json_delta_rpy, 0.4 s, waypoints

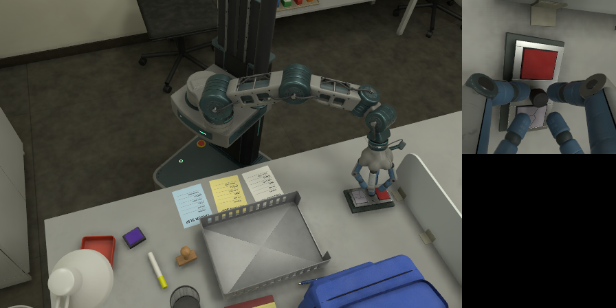R -23 697 71, 18 33 -93, 93 24 27, 35, tips 0 -28 157, 26 0 156, 0 26 156, -28 0 156. Base. Camera 873 777 1240, -47 -36 -81, -65 76 3

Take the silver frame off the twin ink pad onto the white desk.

{"arm": {"position": {"x": 4.8, "y": 6.7, "z": -18.0}, "rotation": {"roll": 0.2, "pitch": 0.4, "yaw": 0.1}, "grip": 0.10, "thumb": {"thumb_x": 0.0, "thumb_y": 6.2, "thumb_z": -1.4}, "index": {"index_x": -7.3, "index_y": 0.0, "index_z": -2.0}, "middle": {"middle_x": 0.0, "middle_y": -7.3, "middle_z": -2.0}, "ring": {"ring_x": 9.6, "ring_y": 0.0, "ring_z": -2.7}}, "base": {"forward": 0.1, "left": 0.0, "turn_left": 0.0}}
